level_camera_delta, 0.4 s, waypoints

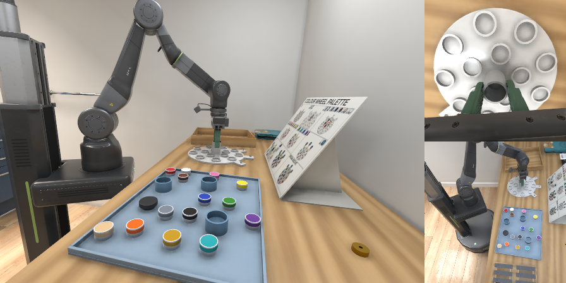R 28 195 813, 0 100 0, -7 0 100, 37. Camera 249, 1 22 97, 100 -5 0

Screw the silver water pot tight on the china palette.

R499501500500540500490
